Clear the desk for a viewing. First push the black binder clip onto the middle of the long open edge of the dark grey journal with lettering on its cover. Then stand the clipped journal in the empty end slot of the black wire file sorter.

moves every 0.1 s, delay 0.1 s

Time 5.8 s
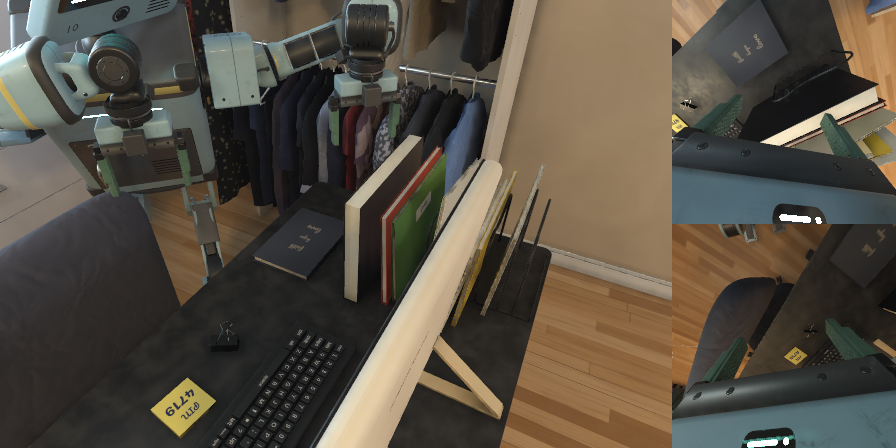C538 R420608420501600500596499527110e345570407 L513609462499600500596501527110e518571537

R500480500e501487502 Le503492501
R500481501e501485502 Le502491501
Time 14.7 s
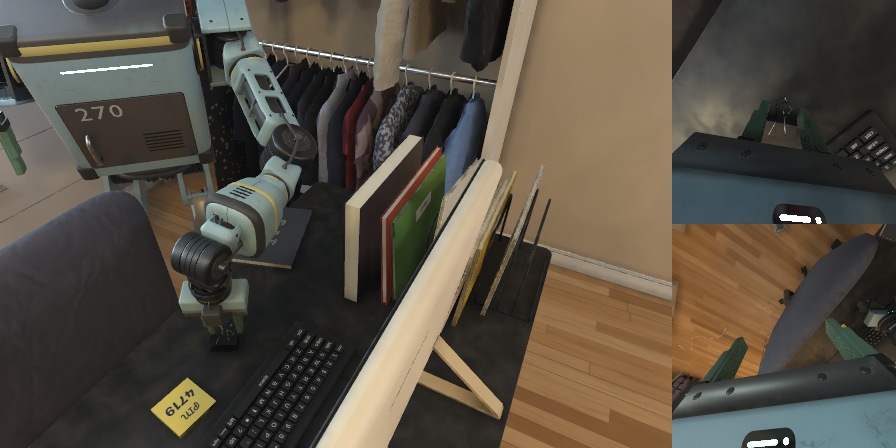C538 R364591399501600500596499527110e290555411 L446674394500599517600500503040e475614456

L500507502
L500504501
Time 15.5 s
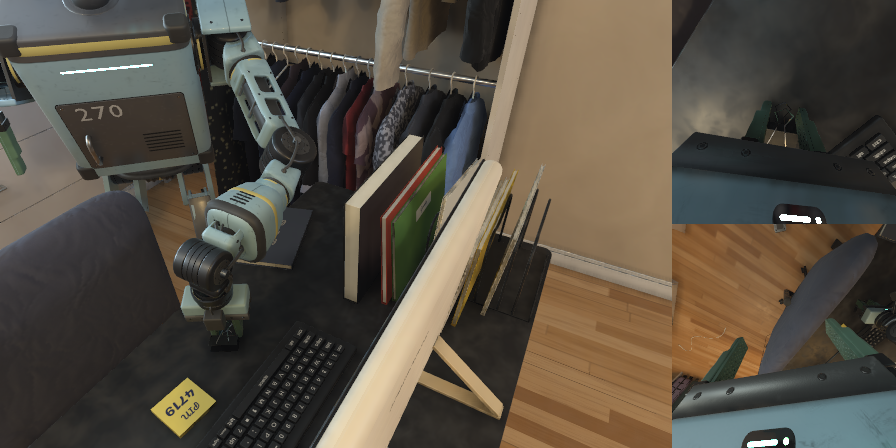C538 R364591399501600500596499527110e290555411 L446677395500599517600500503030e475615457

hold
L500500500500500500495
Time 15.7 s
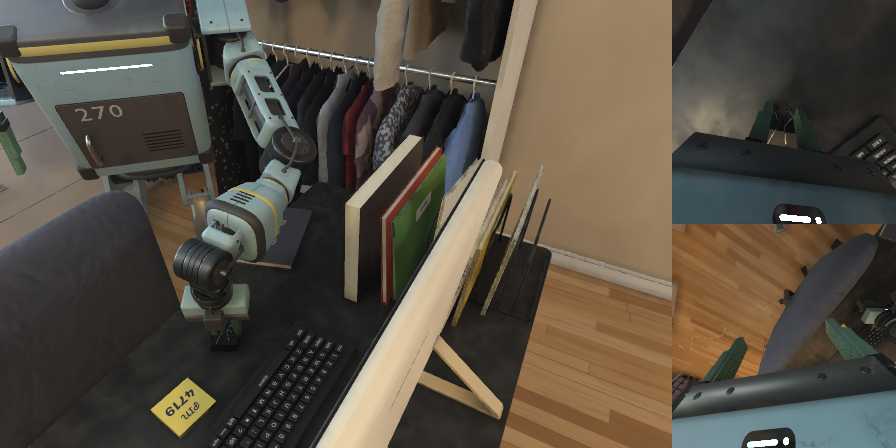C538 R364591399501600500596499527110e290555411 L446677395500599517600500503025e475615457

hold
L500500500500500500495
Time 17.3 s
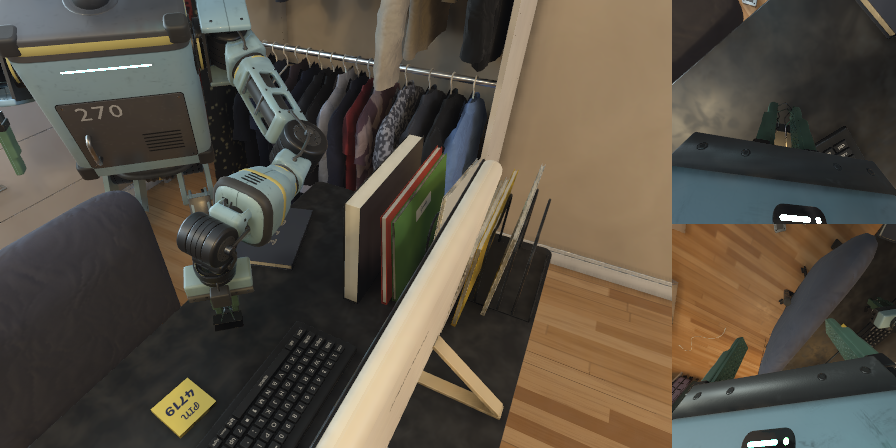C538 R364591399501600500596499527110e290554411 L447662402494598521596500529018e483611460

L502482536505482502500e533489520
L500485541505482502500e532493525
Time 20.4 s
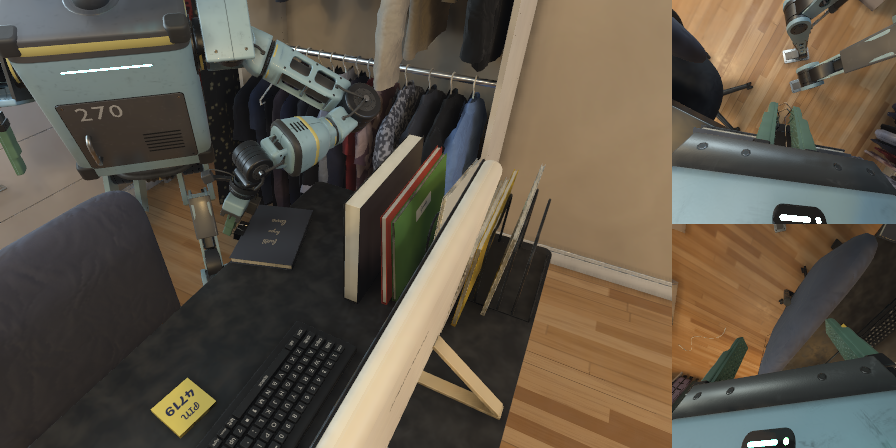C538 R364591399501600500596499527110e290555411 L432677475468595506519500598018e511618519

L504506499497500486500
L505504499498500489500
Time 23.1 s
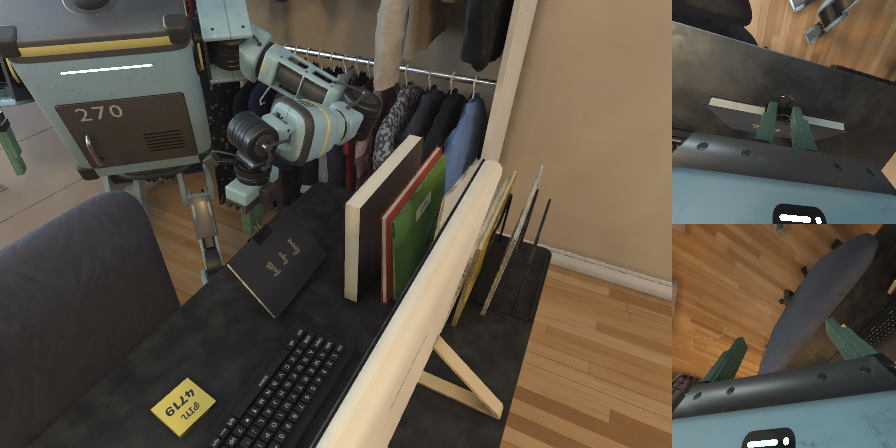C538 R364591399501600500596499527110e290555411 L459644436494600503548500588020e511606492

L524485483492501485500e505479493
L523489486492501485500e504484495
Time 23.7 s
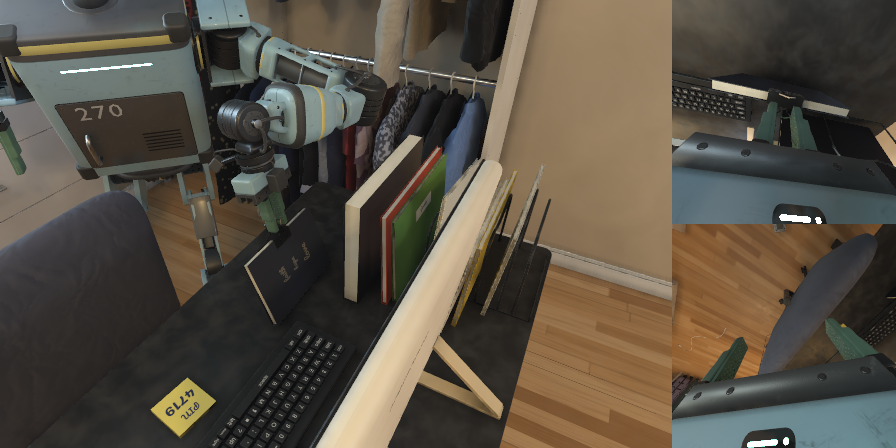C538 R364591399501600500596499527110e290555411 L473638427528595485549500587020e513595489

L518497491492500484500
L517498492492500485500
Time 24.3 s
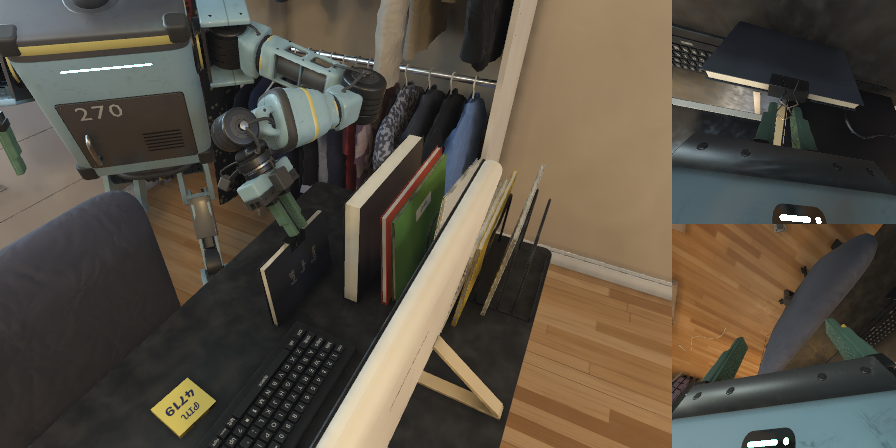C538 R364591399501600500596499527110e290555411 L481636423550582473549499587020e513595488

hold
hold
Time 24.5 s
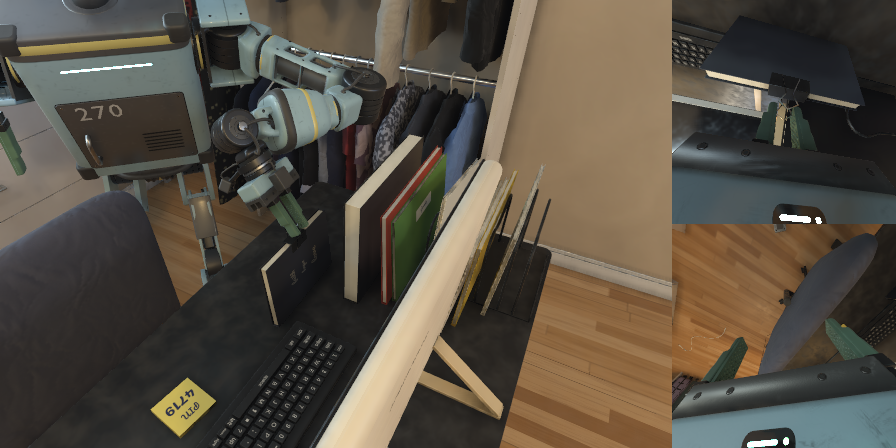C538 R364591399501600500596499527110e290555411 L482636423550582472549500587020e513595488

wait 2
L504500498500500499500
L508500495499500498500
L509500495
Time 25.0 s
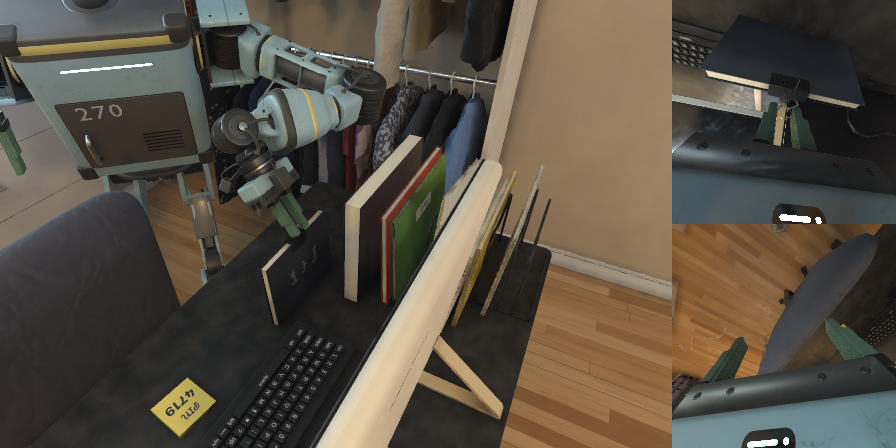C538 R364591399501600500596499527110e290555411 L483636422551581472549500587020e513595488

L508501496499500498500
L505500497
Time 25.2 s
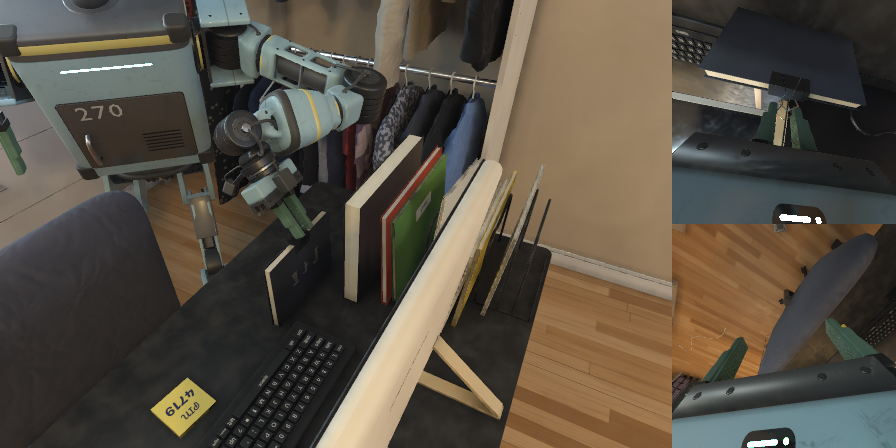C538 R364591399501600500596499527110e290555411 L485636421552580471549500587020e513595489

hold
hold
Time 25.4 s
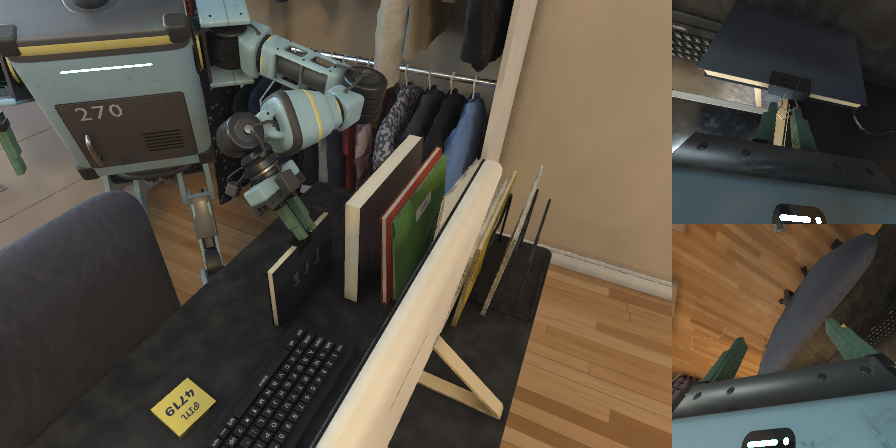C538 R364591399501600500596499527110e290555411 L485637421553580471549500587020e513595489

hold
L500500500500500501490
L501500499
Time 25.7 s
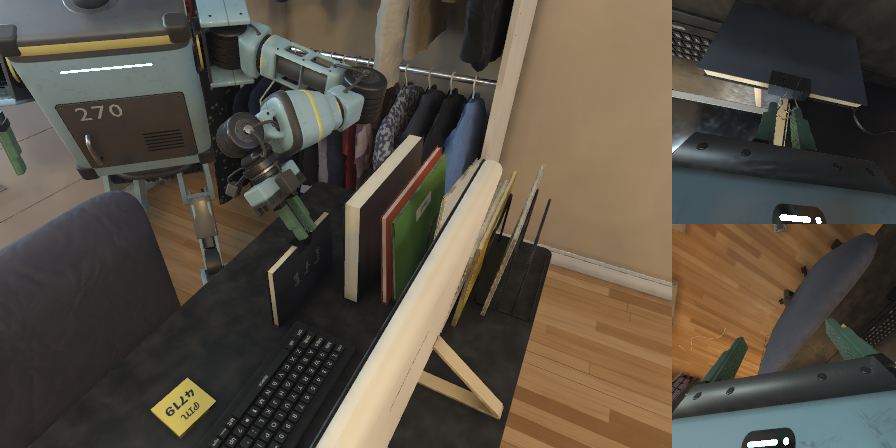C538 R364591399501600500596499527110e290555411 L485637421552580471549500587019e513595489

L501499499501500501500
hold
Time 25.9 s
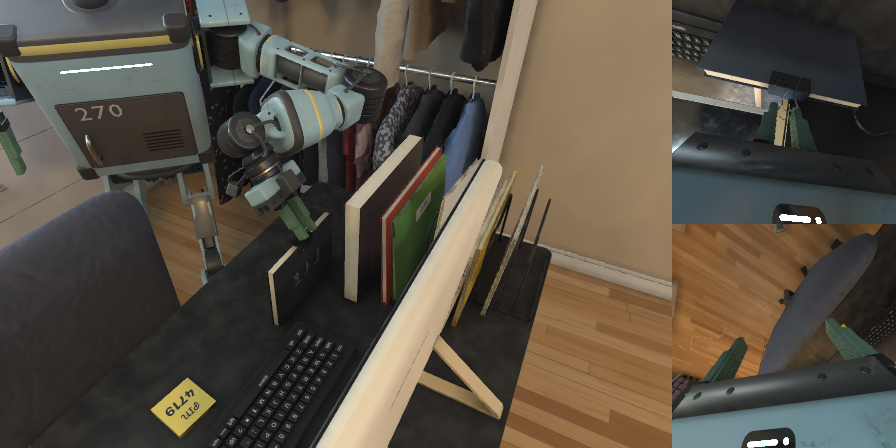C538 R364591399501600500596499527110e290555411 L486637420552581471549500587019e513595489

L500501500
L500502500
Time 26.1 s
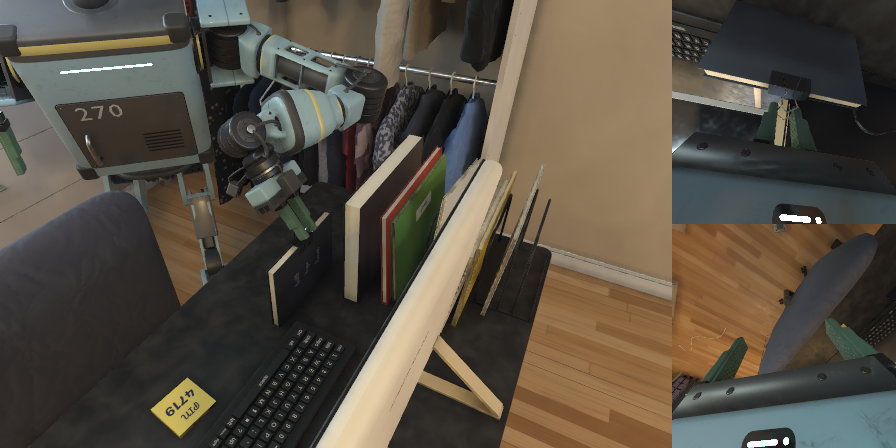C538 R364591399501600500596499527110e290555411 L486637420552581471549500587019e513595489

L500505500
L500507500
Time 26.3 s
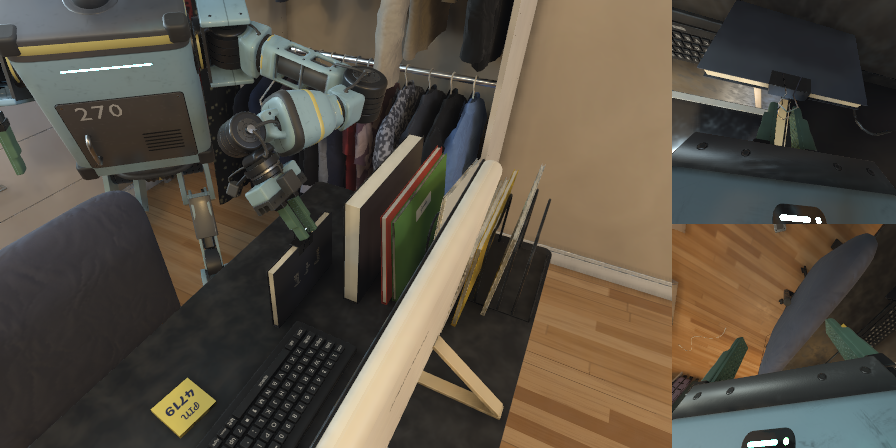C538 R364591399501600500596499527110e290554411 L486637420552580471549500587019e513595489

L500510500
L500513500
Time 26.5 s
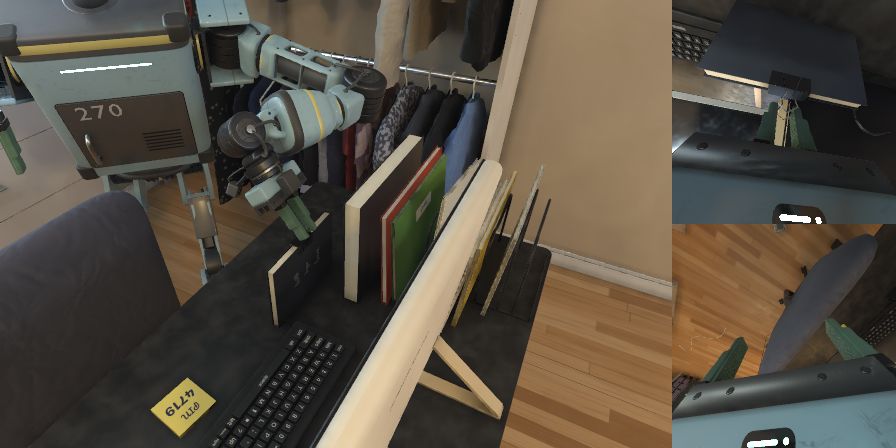C538 R364591399501600500596499527110e290554411 L486637420552580471549500587019e513595489

L501514500
L501516499
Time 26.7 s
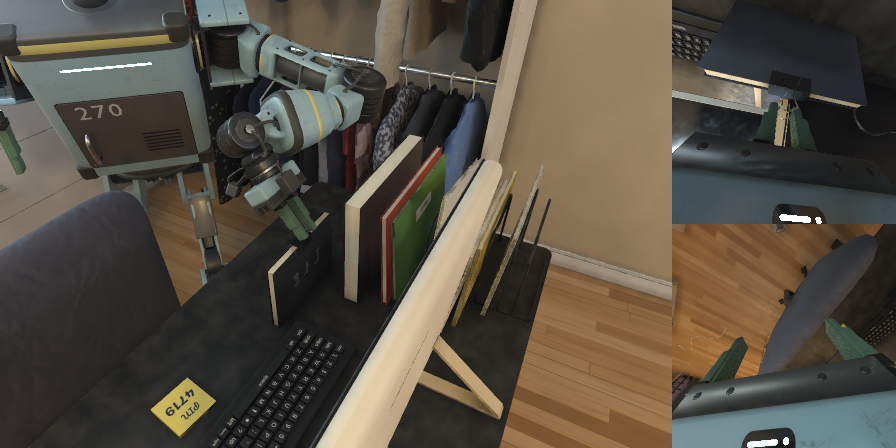C538 R364591399501600500596499527110e290555411 L485637420553580471549500587019e513595489

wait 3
L501511499
L501505499
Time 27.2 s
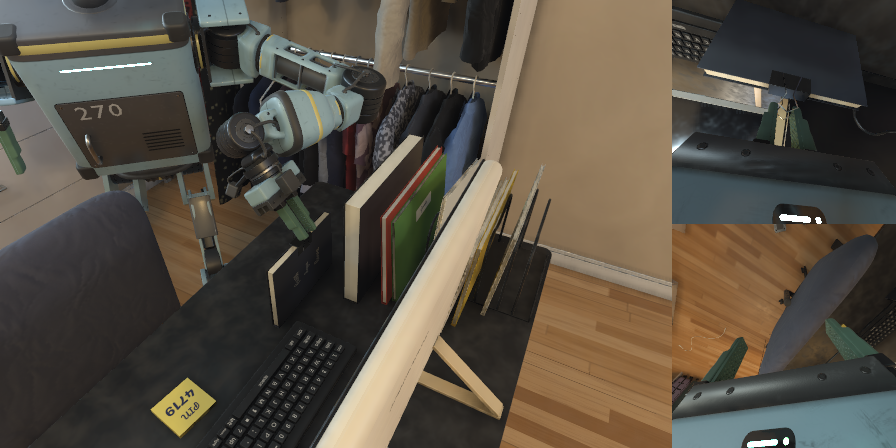C538 R364591399501600500596499527110e290555411 L485637420553580471548500587019e513596489

L501497499
L500489500e502491499
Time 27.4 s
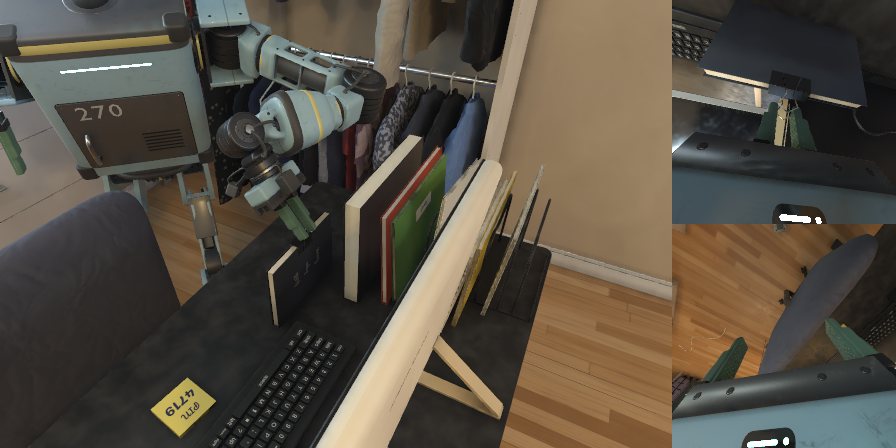C538 R364591399501600500596499527110e290555411 L486637420552580471549500587019e513595489

L500484500
L499486501
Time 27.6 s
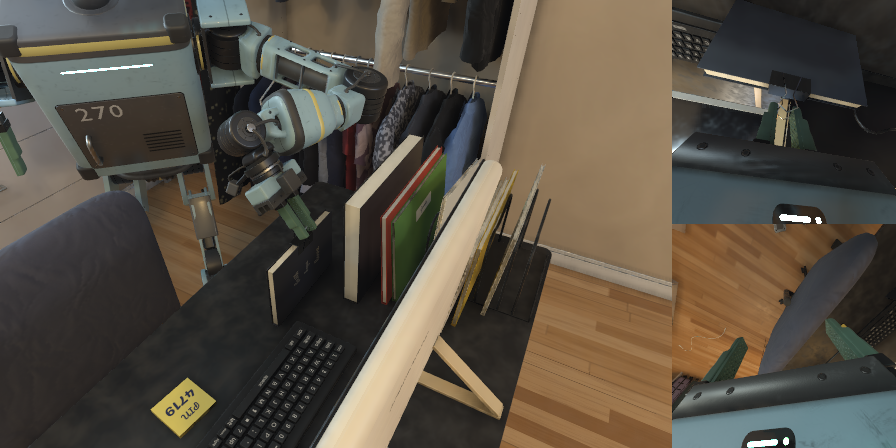C538 R364591399501600500596499527110e290555411 L486633420552581472549499587019e514593489

L499492500
hold
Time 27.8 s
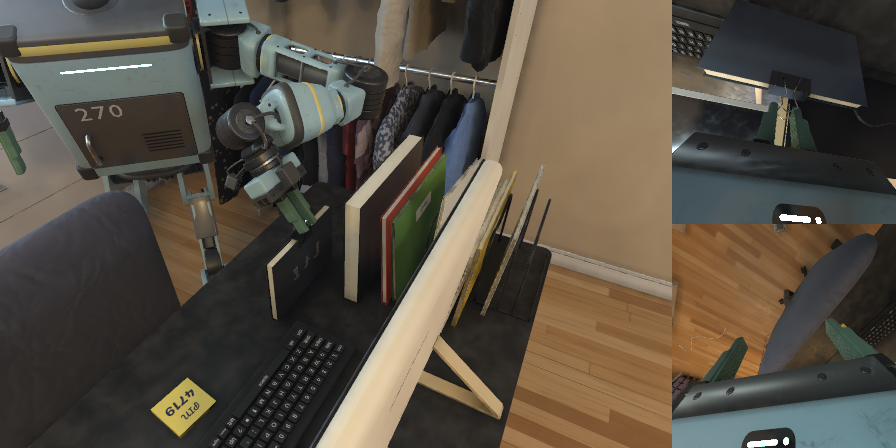C538 R364591399501600500596499527110e290555411 L486631420552581471549499587019e514592488

L500499500
hold
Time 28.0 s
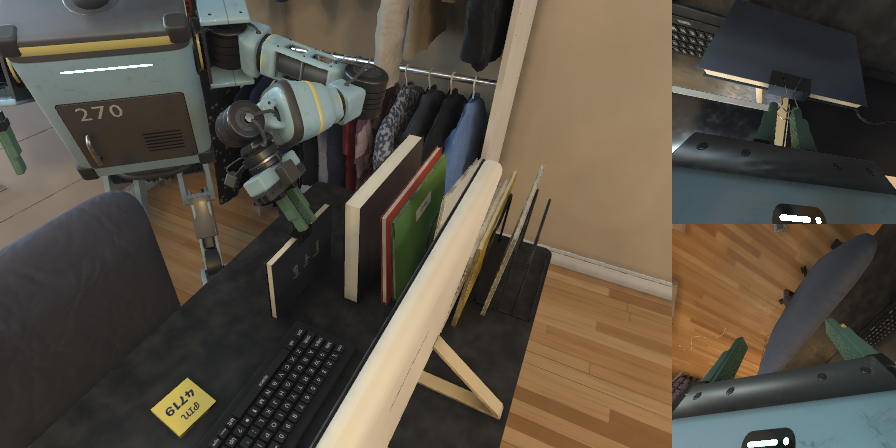C538 R364591399501600500596499527110e290555411 L486631420552581471549499587019e514592488

hold
hold
L501486500500500501500
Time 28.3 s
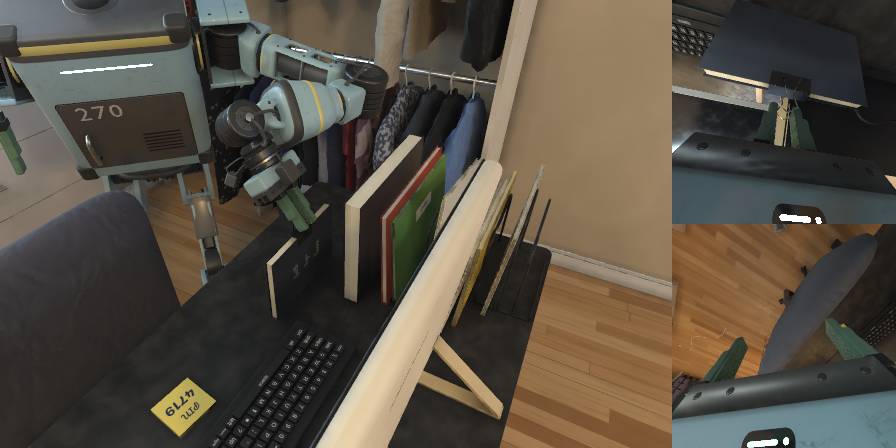C538 R365591399501600500596499527110e290555411 L486631420552581472549499587019e514592488

L502471499e502482498
L502458498e503467496
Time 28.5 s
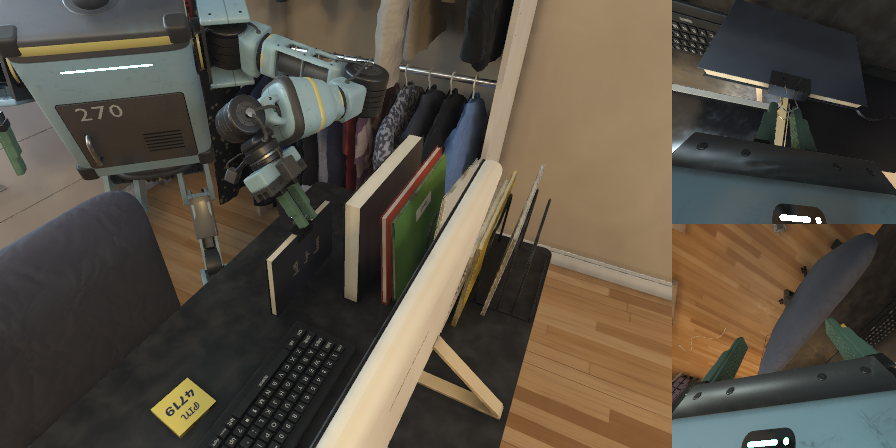C538 R365591399501600500596499527110e290554411 L486625420551581471549500587019e514589488

L503452498e503458497
L504448498500500501500e502456500
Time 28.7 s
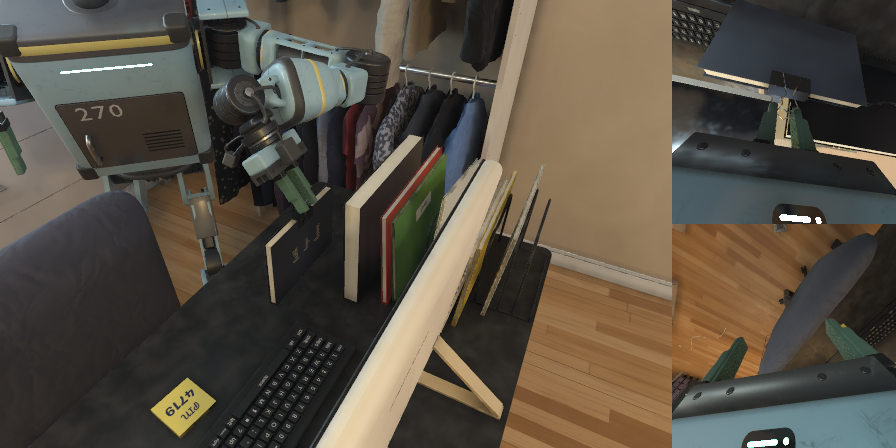C538 R364591399501600500596499527110e290555411 L487612419551581472549500587019e515580487

L504448498e499456501
L503447498500499501500e497453502
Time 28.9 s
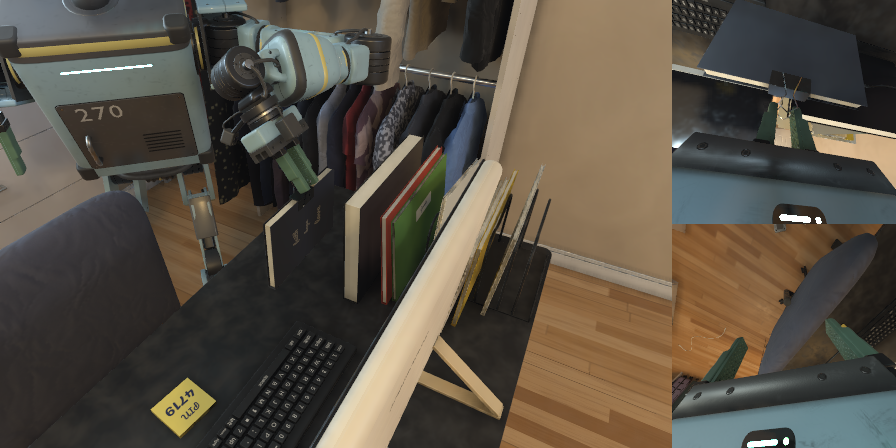C538 R364591399501600500596499527110e290555411 L488604419551582472549500587019e515570488

L503447498e494454505
L503447498e494459506
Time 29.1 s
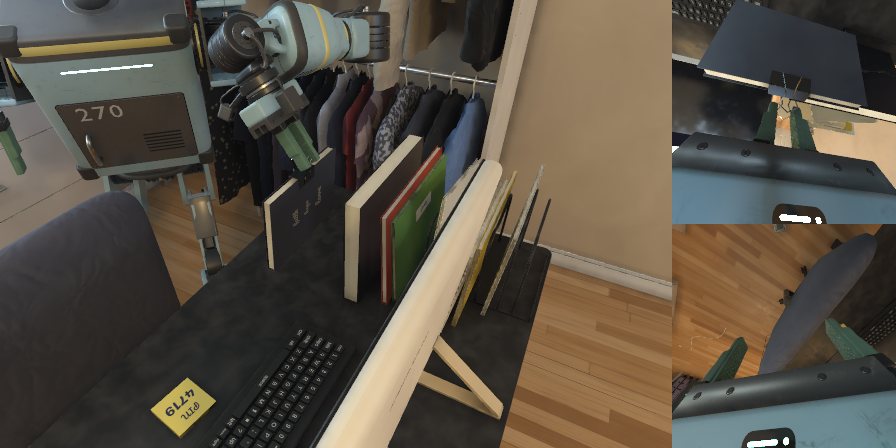C538 R365591399501600500596499527110e290555411 L489592419550582473548500588019e514560489

L505448499500500500500e493468504
L509448499e494475504
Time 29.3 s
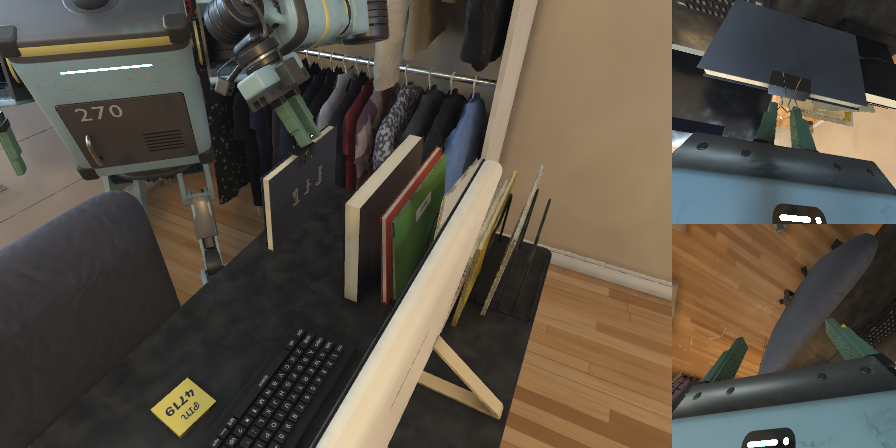C538 R364591399501600500596499527110e290554411 L490578418550582473548500588019e512553490

L515453501499500499500e497484506
L528465506497500496500e503492515
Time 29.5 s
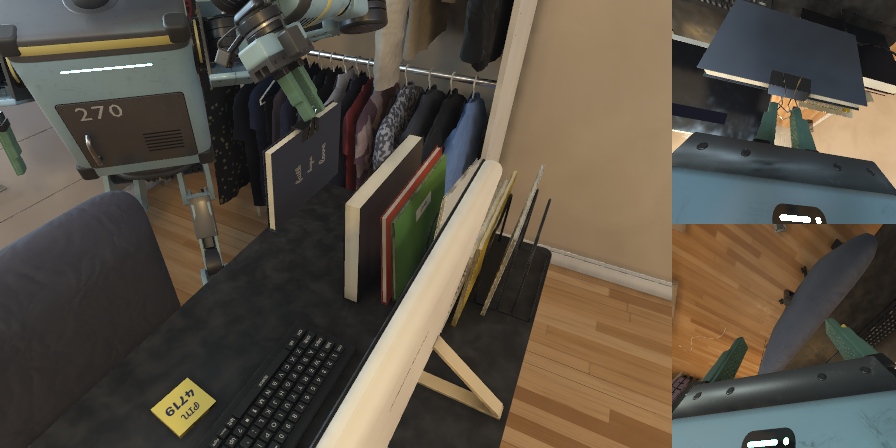C538 R364591399501600500596499527110e290555411 L493570418551582472548500588019e512549491

L542479511496500493500e510502525
L550490514496500492500e514511531
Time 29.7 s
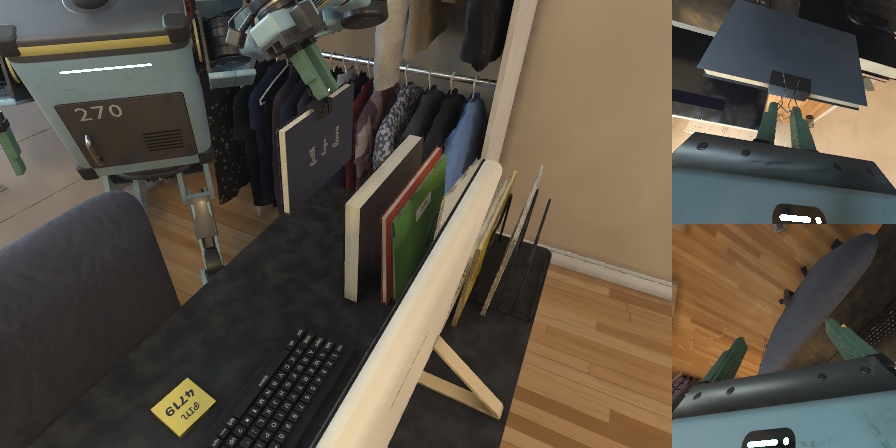C538 R364591399501600500596499527110e290554411 L502565421555578470548500588018e514549496

L551498514496500492500e514515533
L551501514496499492500e512516532
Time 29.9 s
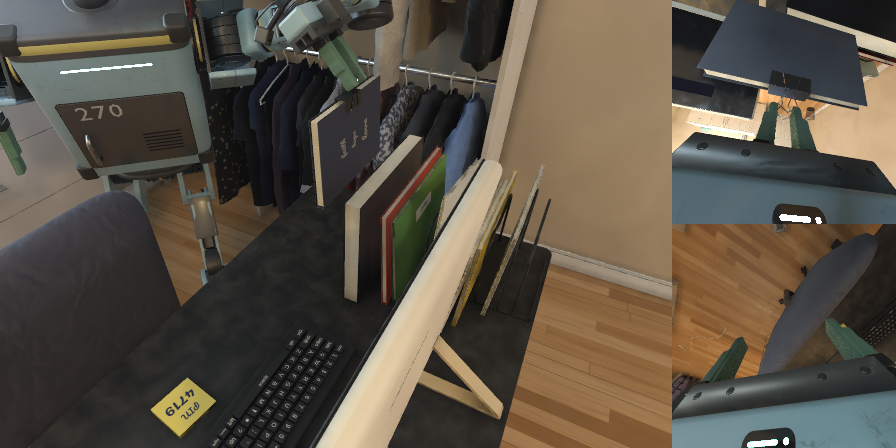C538 R365591399501600500596499527110e290555411 L513565424559574468548500588018e517552504

L550500514496499492500
L550501514496500492500
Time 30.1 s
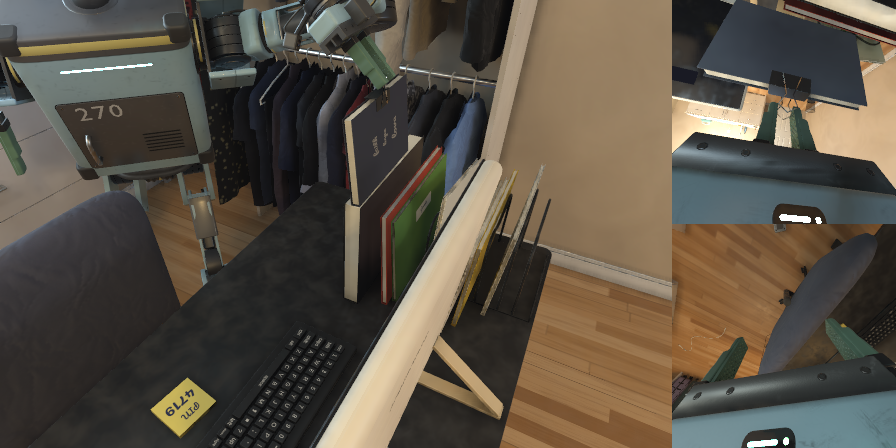C538 R364591399501600500596499527110e290555411 L527565427565568465548499588018e519556511

L550502514496500493500
L550503512496500493500
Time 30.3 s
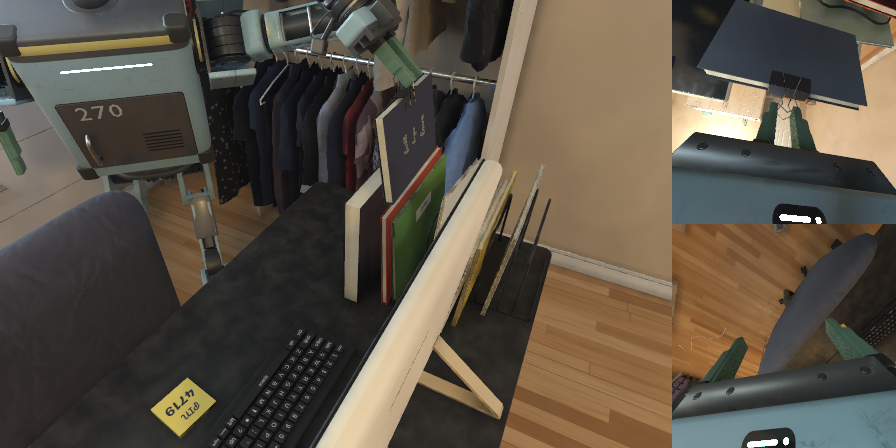C538 R365591399501600500596499527110e290555411 L539566430568563463548500588018e521561517

L550504509496500494500
L551505507497500495500
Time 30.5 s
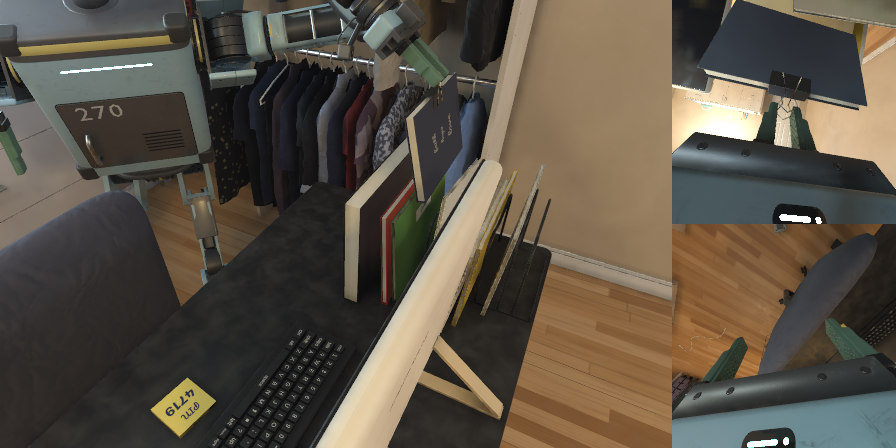C538 R364591399501600500596499527110e290555411 L550567432571559461548500588018e522565522

L551507504498500496500
L550509501498500497500
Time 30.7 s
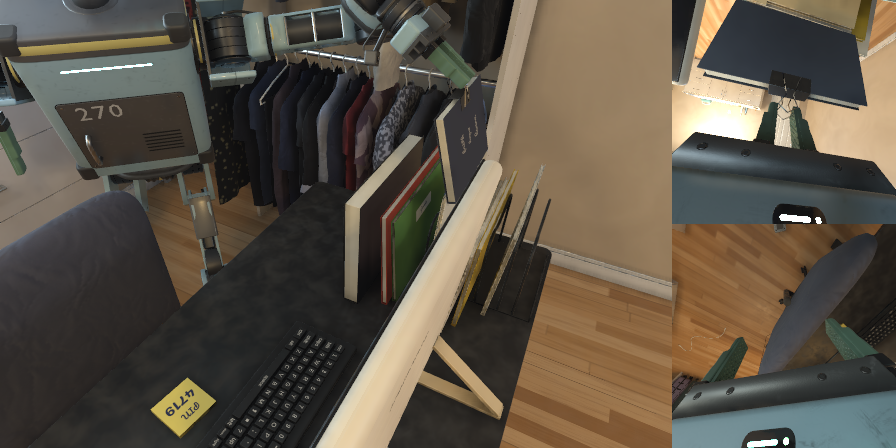C538 R364591399501600500596499527110e290555411 L559568433572557461548500588018e522567525

L549510498499500497500
L549511496499500498500e499499496
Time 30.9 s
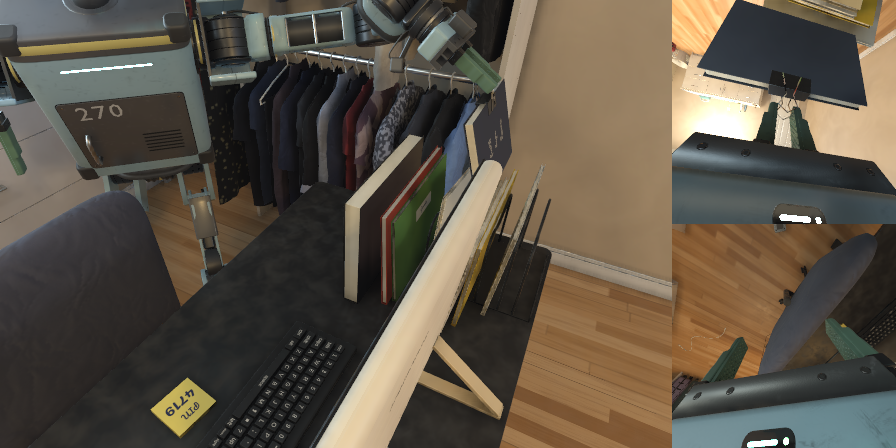C538 R365591399501600500596499527110e290555411 L573572432573555460548499588018e522568526

L548512495e500497493
L546513495e500497489
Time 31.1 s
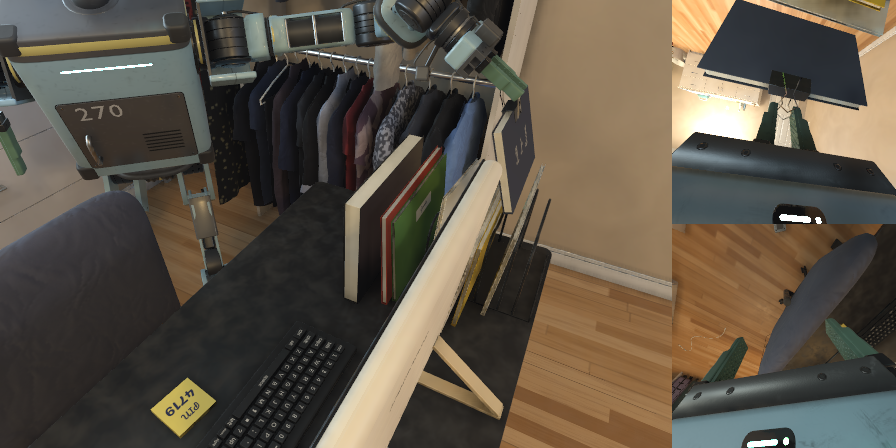C538 R365591399501600500596499527110e290555411 L581574432573555460548500588018e522568525

L543517494
L535523493501500501500
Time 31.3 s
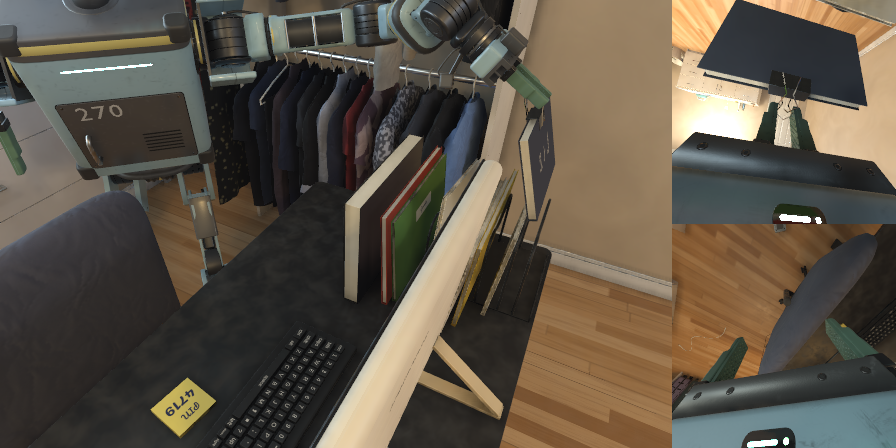C538 R365591399501600500596499527110e290555411 L591577431573555460548500588018e522567522

L525530493502500503500
L516533493502500505500
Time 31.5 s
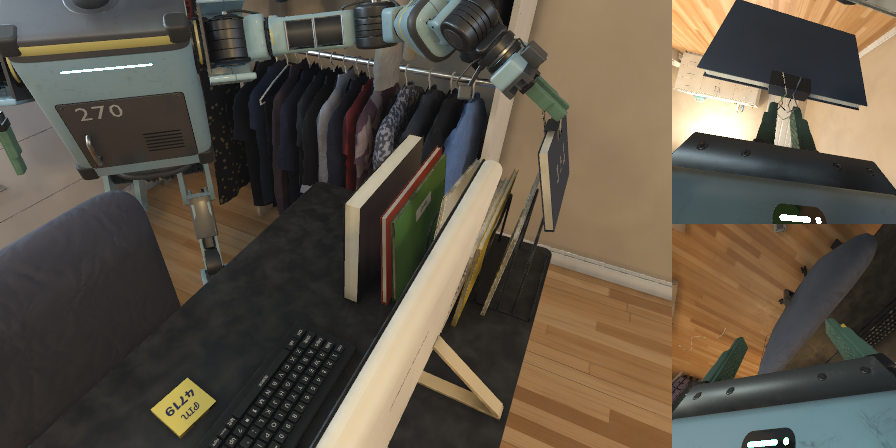C538 R365591399501600500596499527110e290555411 L598586429572558461548499588018e522568518

L510534493502500506500
L508534492503500506500
